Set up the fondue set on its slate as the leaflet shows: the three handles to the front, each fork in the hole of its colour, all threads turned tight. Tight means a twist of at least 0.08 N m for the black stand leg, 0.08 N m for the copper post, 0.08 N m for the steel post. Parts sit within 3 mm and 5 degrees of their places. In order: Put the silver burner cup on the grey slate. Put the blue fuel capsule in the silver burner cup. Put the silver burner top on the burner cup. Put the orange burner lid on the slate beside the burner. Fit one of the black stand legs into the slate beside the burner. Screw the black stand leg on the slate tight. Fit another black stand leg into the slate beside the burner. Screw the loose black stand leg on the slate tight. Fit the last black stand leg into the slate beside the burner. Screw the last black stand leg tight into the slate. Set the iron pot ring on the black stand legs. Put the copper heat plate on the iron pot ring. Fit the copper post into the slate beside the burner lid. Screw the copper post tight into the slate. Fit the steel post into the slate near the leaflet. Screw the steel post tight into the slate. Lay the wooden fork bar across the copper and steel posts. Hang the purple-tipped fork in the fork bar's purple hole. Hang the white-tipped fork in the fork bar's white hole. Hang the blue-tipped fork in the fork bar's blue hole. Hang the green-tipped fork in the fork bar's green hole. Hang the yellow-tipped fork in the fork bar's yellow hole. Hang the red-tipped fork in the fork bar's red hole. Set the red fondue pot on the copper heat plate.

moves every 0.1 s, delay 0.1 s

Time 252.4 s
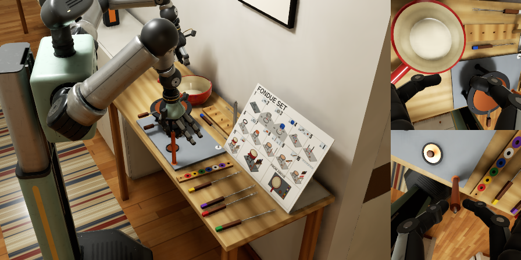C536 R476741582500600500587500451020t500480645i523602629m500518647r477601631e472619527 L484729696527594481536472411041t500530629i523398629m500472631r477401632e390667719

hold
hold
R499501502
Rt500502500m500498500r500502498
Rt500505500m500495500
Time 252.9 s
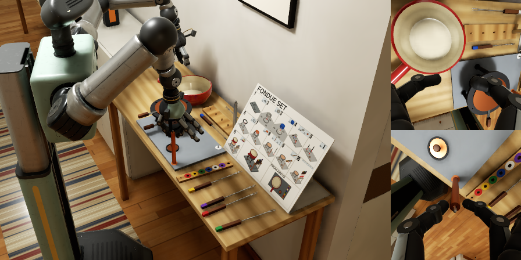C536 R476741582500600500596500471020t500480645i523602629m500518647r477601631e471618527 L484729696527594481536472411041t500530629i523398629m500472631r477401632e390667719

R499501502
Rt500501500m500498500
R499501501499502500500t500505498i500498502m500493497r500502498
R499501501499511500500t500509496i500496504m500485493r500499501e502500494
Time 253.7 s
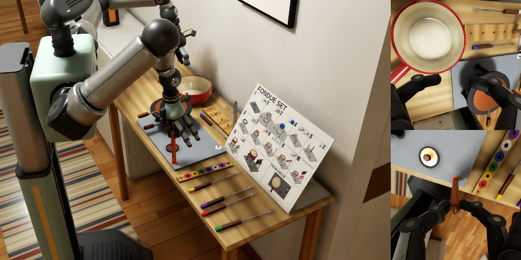C536 R476741582500600499574500432010t500484644i523596634m500512646r477594636e472619527 L484729696527594481536472411041t500530629i523398629m500472631r477401632e390667719

R499500501500557500500t500516494i500493505m500478490r500493504
R499500501500557500500i500493504r500493504e509509485
R499500501500557500500t500515494i500493504m500479490
R499501501500557500500t500514494i500494504m500480490r500495503
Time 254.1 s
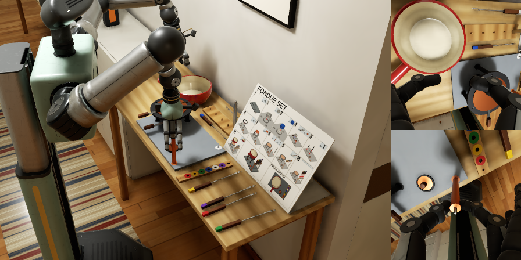C536 R475741582500600500498499400010t500485644i523588640m500512646r477586641e476624524 L484729696527594481536472411041t500530629i523398629m500472631r477401632e390667719

R499501501500558500500t500512494i500493504m500481491r500495503e508510486
R499500501500557500500t500512495m500483492
R498501501500557500500t500511496i500498501
R499501501500558500500i500499500m500484493r500499500e507510487
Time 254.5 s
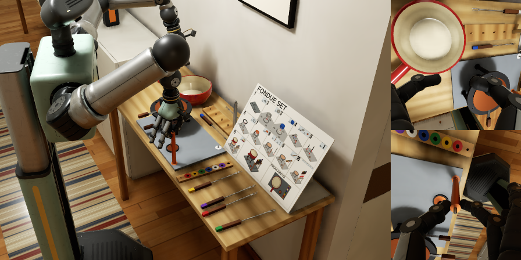C536 R475741582500600500422499437010t500485644i523581644m500512646r477581644e479628522 L484729696527594481536472411041t500530629i523398629m500472631r477401632e390667719

R499501501500557500500i500499500
R499501501500557500500
R499501501500557500500i500497501r500498501e506510488
R499501501500557500500m500485493
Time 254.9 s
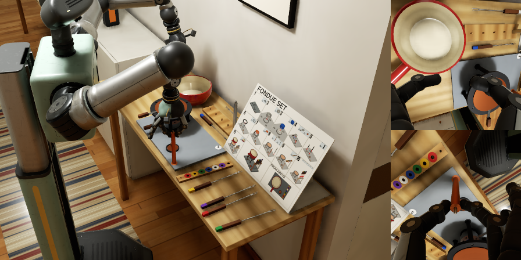C536 R475741582500600500400500507010t500484645i523580644m500513646r477580644e482632520 L484729696527594481536472411041t500530629i523398629m500472631r477401632e390667719

R499501501500557500500t500510496
R499501501500558500500m500485494e506511488
R499501501500558500500
R499501501500557500500e505510488
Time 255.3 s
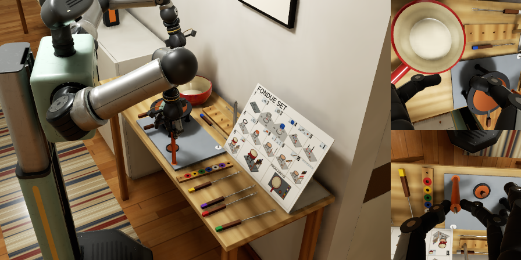C536 R476741582500600500449500586011t500485645i523578645m500513646r477578645e484636519 L484729696527594481536472411041t500530629i523398629m500472631r477401632e390667719

R499501501500557500500
R499501501500557500500e505511488
R499501501500555500500
R499501501500545500500e503507488
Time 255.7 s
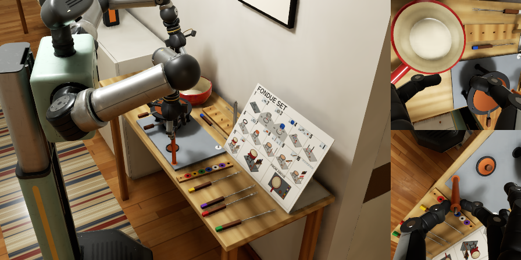C536 R476741582500600500531500595011t500485645i523578645m500513646r477578645e486640519 L484729696527594481536472411041t500530629i523398629m500472631r477401632e390667719

R499501501500531500500
R499501501500517500500
hold
hold
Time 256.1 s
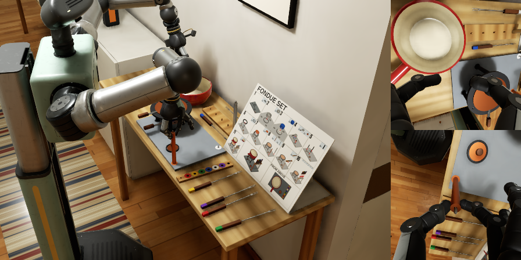C536 R476741582500600499565500576011t500485645i523578645m500513646r477578645e487642518 L484729696527594481536472411041t500530629i523398629m500472631r477401632e390667719

R499500501t500507497m500489495
R499500501500498500500t500502499m500496499
R499500501500489500500t500499500m500501500
R498500501500477500500
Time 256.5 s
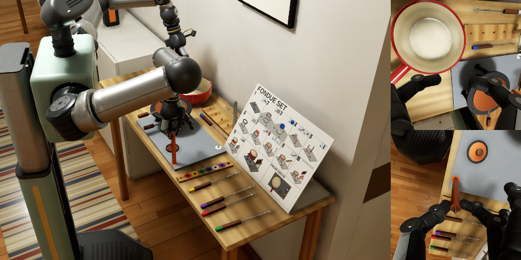C536 R476741582500600500563500577012t500484645i523578645m500513646r477578645e487642518 L484729696527594481536472411041t500530629i523398629m500472631r477401632e390667719

R498500501500462500500t500499500m500501500e497494492
R498500502500451499500
R498500502500445499500t500497500m500502500
R498501501499446500500e497492493
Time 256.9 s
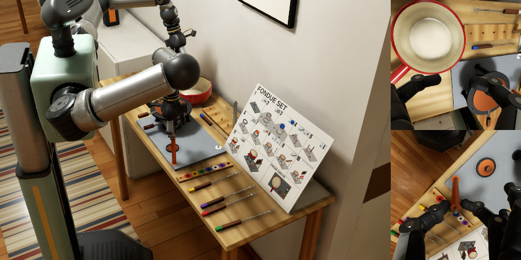C536 R475741582500600500517500598015t500483645i523578645m500515647r477578645e486640518 L484729696527594481536472411041t500530629i523398629m500472631r477401632e390667719

R499501501499446500500
R499500501500444500500i500511494m500502500r500511494
R499500501500444500500i500514492r500517490e495491492
R499500501500444500500i500514492r500517489
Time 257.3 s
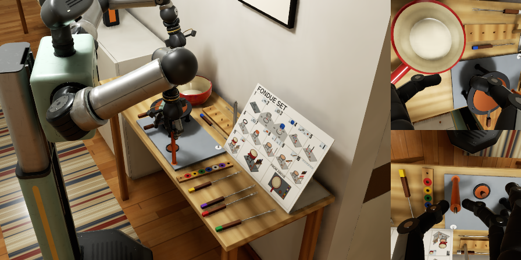C536 R475741582500600500432500573019t500480645i523583643m500517647r477583643e484636519 L484729696527594481536472411041t500530629i523398629m500472631r477401632e390667719

R498501501500445499500i500512492r500513491
R498501500500446499500i500510493r500510492e496492493
R499501500499446500500i500509494
R499500501499444500500i500506495r500504496
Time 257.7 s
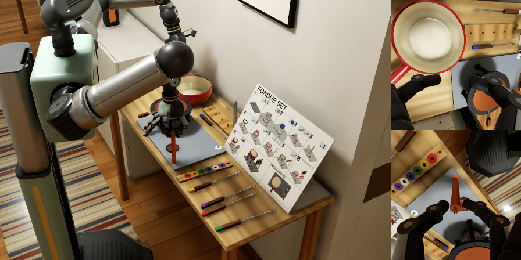C536 R475741582500600500400500499020t500480645i523598633m500518647r477599632e482632520 L484729696527594481536472411041t500530629i523398629m500472631r477401632e390667719

R499500501500445500500i500503497e494492493
R499500501500446500500i500502498
R499501500500444499500i500502498r500501499
R499501501500444499500r500501500e495491495
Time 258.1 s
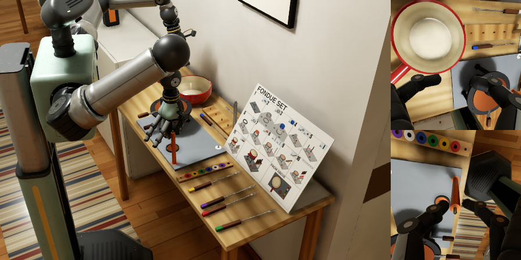C536 R475741582500600500433500426020t500480645i523599632m500518647r477602629e479628522 L484729696527594481536472411041t500530629i523398629m500472631r477401632e390668719

R499501501500445500500i500504496
R500500501499445500500i500503498
R500500501499446500500e494491497
R499500502500445500500i500504496
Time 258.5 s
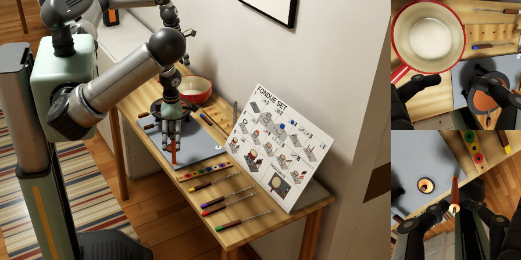C536 R476741582500600499500499400020t500480645i523599632m500518647r477603629e477624524 L484729696527594481536472411041t500530629i523398629m500472631r477401632e390667719

R499500501500444500500i500502498
R499500501500445499500e493492497
R499501501500446499500
R499501502500447500500
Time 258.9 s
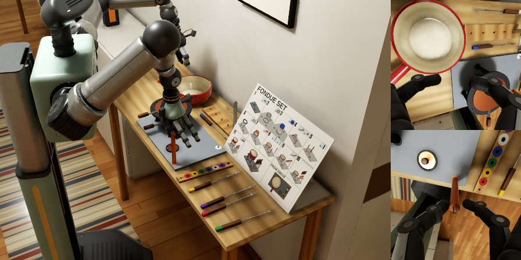C536 R476741582500600500580500440020t500480645i523602629m500518647r477603629e473620526 L484729696527594481536472411041t500530629i523398629m500472631r477401632e390667719

R499501502500456500500e495494497
R499500501500469500500
R499500501500484500500
R499501501500495500500
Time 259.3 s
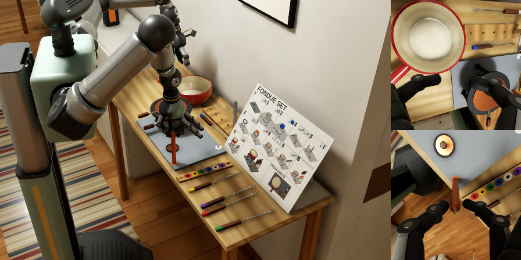C536 R476741582500600500600500493020t500480645i523602629m500518647r477603629e470617528 L484729696527594481536472411041t500530629i523398629m500472631r477401632e390667719

hold
hold
Rt500501500m500498500
R498501501t500505500m500495500
hold
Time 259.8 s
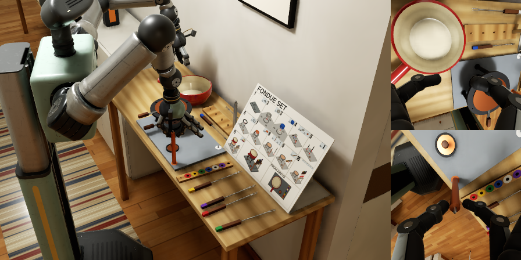C536 R476741582500600500600500495019t500481645i523602629m500517647r477603629e470617528 L484729696527594481536472411041t500530629i523398629m500472631r477401632e390667719

R499500501500502500500m500495500
R499500501500511500500t500499500m500495500
R499500501500523500500t500507497i500498502m500489495r500499501
R499501501500538500500t500515493i500494505m500478489r500496504
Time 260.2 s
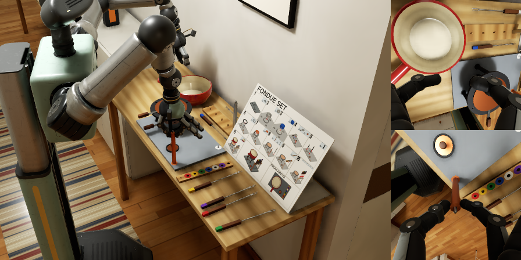C536 R476741582500600500599500488013t500483645i523602629m500514647r477603629e470617528 L484729696527594481536472411041t500530629i523398629m500472631r477401632e390667719

R499501500500549500500t500522490m500470483r500493506e508508487
R498500501500554500500i500494505m500472484r500492506
R498500501500555500500i500494505m500472484r500493505
R499500501500556500500i500494505r500494505e509509486
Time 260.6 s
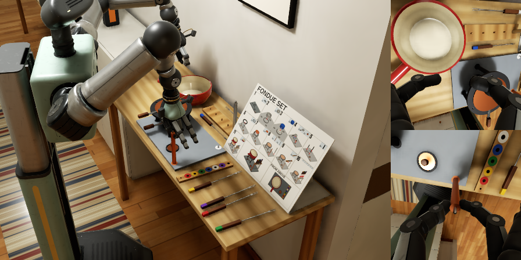C536 R475741582500600500563500422010t500485644i523596634m500512646r477595635e473620526 L484729696527594481536472411041t500530629i523398629m500472631r477401632e390667719

R499500500500556500500i500493505r500493504
R499500501500555500500r500493504
R499500501500555501500r500493504e509510486
R499500501500555500500i500497502r500493504
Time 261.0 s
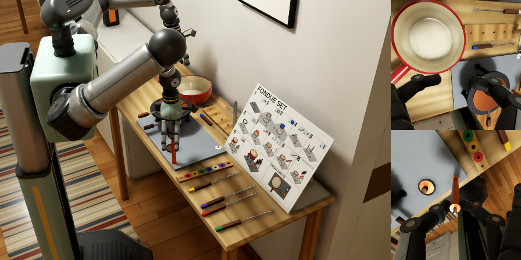C536 R475741582500600500485500401010t500485644i523589640m500512646r477587640e477625524 L484729696527594481536472411041t500530629i523398629m500472631r477401632e390667719

R498500501500556500500i500497502r500493504
R498500501500555500500e507510486
R499500501500554500500
R499500501500555500500
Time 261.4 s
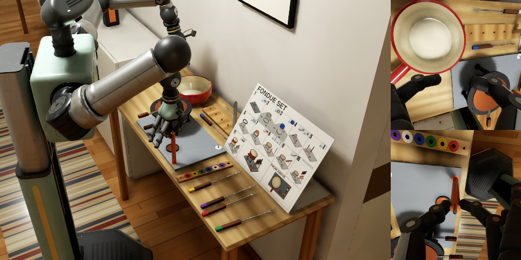C536 R475741582500600500417500444010t500485644i523586642m500512646r477580644e480629522 L484729696527594481536472411041t500530629i523398629m500472631r477401632e390667719

R499500501500556500500e506509487
R499500501500555500500
R499500501500555500500
R499500501500555500500e506510487
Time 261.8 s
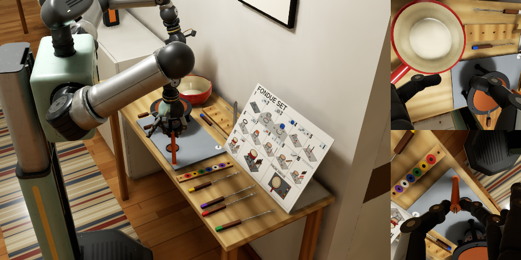C536 R475741582500600500401500514009t500485644i523586642m500512646r477580644e482633521 L484729696527594481536472411041t500530629i523398629m500472631r477401632e390667719

R499500500500553500500
R499500500500544500500
R499500501500533500500e503505489
R498500501500526500500
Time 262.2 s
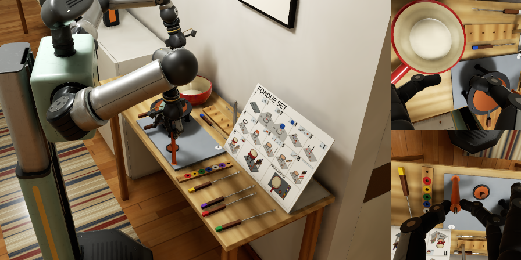C536 R475742582500600500442500581009t500485644i523586642m500512646r477580644e485637519 L484729696527594481536472411041t500530629i523398629m500472631r477401632e390667719

R498500501500524500500
R499500501500523500500
R499500501500523500500
R498500501499523500500
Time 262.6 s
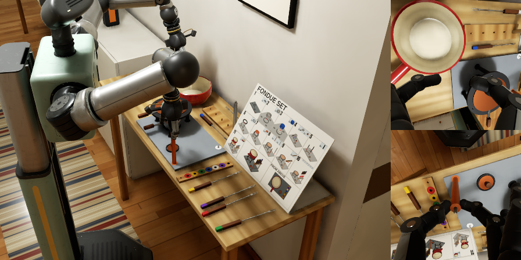C536 R476741582500600500474500597009t500485644i523586642m500512646r477580645e485638519 L484729696527594481536472411041t500530629i523398629m500472631r477401632e390667719

R498500501499523500500e501502490
R499500501500524500500
R499500501500522500500
R499500501500514500500
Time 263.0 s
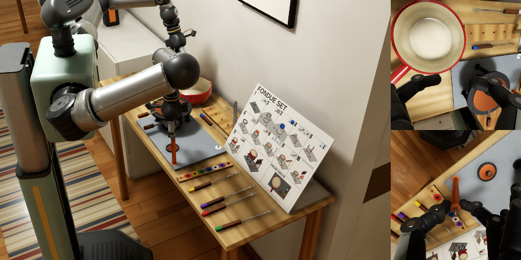C536 R476741582500600500505500600009t500485644i523586642m500512646r477580645e486640519 L484729696527594481536472411041t500530629i523398629m500472631r477401632e390667719

hold
hold
hold
Lt500505506m500495506
Lt500517514m500481514
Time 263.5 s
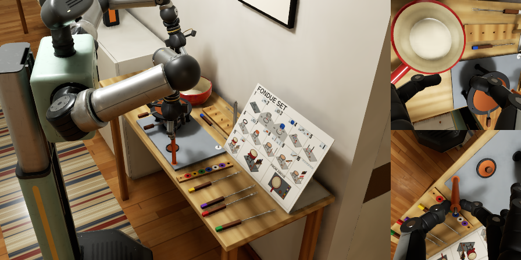C536 R476741582500600500516500599009t500485644i523586642m500512646r477580644e486641518 L484729696527594481536472411041t500530629i523398629m500472631r477401632e390667719

Lt500532517m500465516
Lt500539511m500461510
hold
Lt500517499m500487499
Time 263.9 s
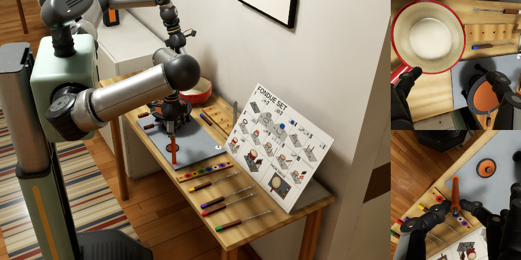C536 R476741582500600500516500599009t500485644i523586642m500512646r477580644e486640518 L484729696527594481536472411112t500563647i523398629m500433648r477401632e390667719

Lt500508498
hold
Rt500515494m500477489r500499500 L500501500t500500499m500501500r500497497
Rt500505498m500492497 L503501496500499500500t500495500m500505500
R499499501t500499500m500501500r500501500 L507500491499497501500t500492500m500508500
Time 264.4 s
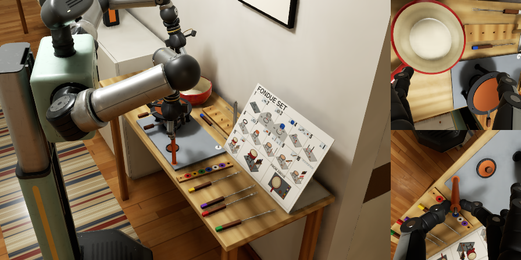C536 R476741582500600500516500599010t500485644i523586642m500512646r477579645e486640518 L484729695527594481536472411126t500575645i523398629m500427647r477401632e390667719

Rr500501500 L512500486499494502500t500490500m500510500
Rt500499500 L515500482498491503500t500490500m500511500r500496496
Rm500500499 L517500479497485505500t500491500m500511500
R498499501t500497500m500502500 L518499478497479506500m500511500
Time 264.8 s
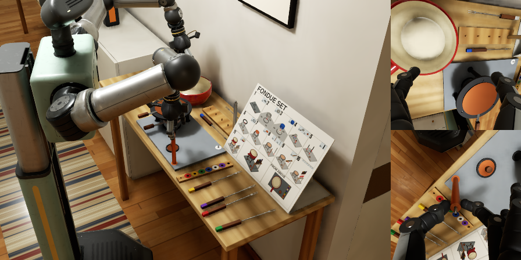C536 R476741582500600500517500599014t500483645i523586642m500515647r477580645e486640518 L489729689526595481544471415109t500564645i523398629m500438647r477402633e397664718

R498490501t500494500i500505496m500507500r500507496 L519499478497475507500t500494500m500511500
R499481500t500493500i500509494r500513492 L519500478496474507500t500494499m500511499
R501478497t500496500i500513491r500517489 L517500479496474507500t500493499m500511500e540481483
R503481490t500499500i500511492m500502500r500513491 L517499479497474507500t500492499m500511500
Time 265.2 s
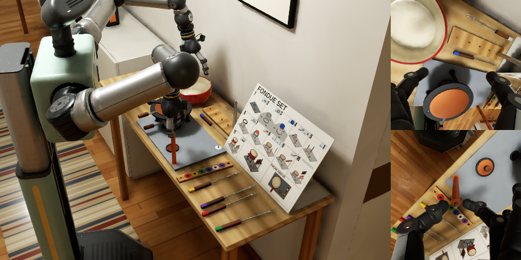C536 R476737582500600500517500599023t500479645i523589639m500519647r477585642e485638517 L498728680521597485574474437088t500557646i523398629m500451647r477402633e411658715

R510485474501500499500r500511492e492492456 L517499479498474507500t500492499m500512500
R516489458502500498500i500504497e489496438 L518500479498474507500t500491500m500512500e540481475
R520491447504500497500i500504497r500505496e484503425 L518499478498473506500t500491500m500512500e539481473
R522492442505501496500e478510419 L517499478499473506500t500491500m500512500e538486472
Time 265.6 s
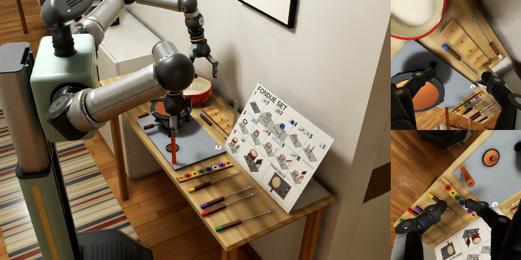C536 R480730571501600501517498599026t500477645i523600632m500521647r477600631e482634503 L506728670516598488594482472067t500549645i523398629m500464647r477402633e425651708

R522494442505501496500e472516420 L516500479499474505500t500491500m500506500e537486469
R522496442505500496500e466522423 L517500480499473505500t500490500m500505500e536486466
R522498441505500495500e460528427 L518500480499473505500t500489500m500504500e537488464
R522499441505500495500e457533433 L517500479499473505500t500488500e536488460
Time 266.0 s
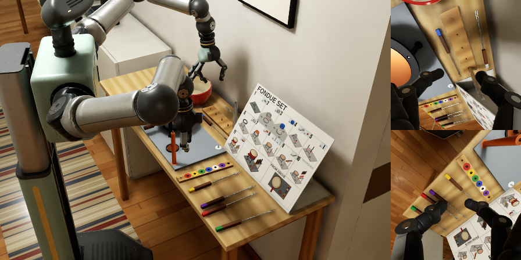C536 R491727546506599510517489598026t500477645i523602630m500521647r477603629e471638471 L514727661511599492599490512048t500539645i523398629m500474647r477402633e437646698

R522501442505500495500e455536442 L517499479500473505500t500488500e535491459
R522502441505500495500e455538450 L517499479501473504500t500496499i500501501m500509498r500496497e534493457
R523503441505501495500e455539459 L517500479501473504500t500499500i500500499m500501500r500496496e533494454
R522504441505501495500 L517500479501473504500t500498500m500499500r500496496e532498452
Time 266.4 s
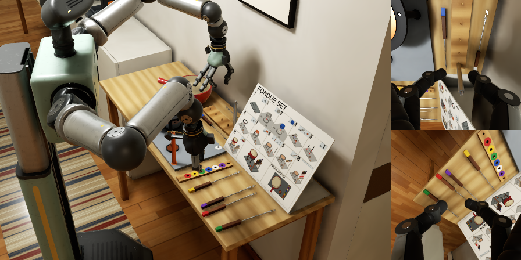C536 R502727520513597519515479597026t500477645i523602629m500521647r477603629e453652447 L522727651506600496587497550031t500528645i523398629m500479646r477402633e449642685

R522504443504500496500 L518500478501474504500t500496499i500499500m500502499r500498498e531499448
R520505447503500497500 L519500477502476503500t500490498i500502502m500512496r500503503e530501445
R516505459502500498500 L518500479502482502500t500498500i500499500m500498500r500499499e526505447
R511503471 L515501481501488501500e521505450
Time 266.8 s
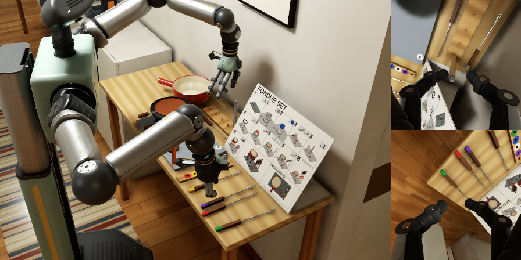C536 R511728498518595526515471595026t500477645i523602629m500521647r477603629e438664436 L530726643501600499564500576028t500526644i523398629m500481646r477398629e459641668

R505501486 L511503486500494500500t500502501e516504457
L507505490500497500500m500496501r500496496
L503508495r500496496
L499510499
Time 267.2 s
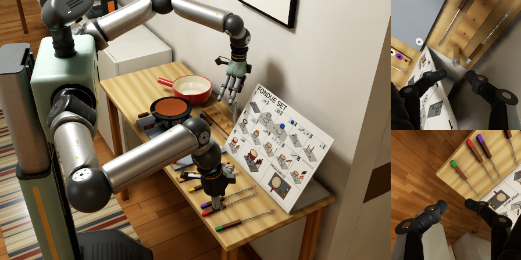C536 R515730487519594528514470594026t500477645i523602629m500521647r477603629e436667435 L537727634499600500551500586028t500524645i523397629m500478646r477401632e464642656

L498508501
hold
hold
hold
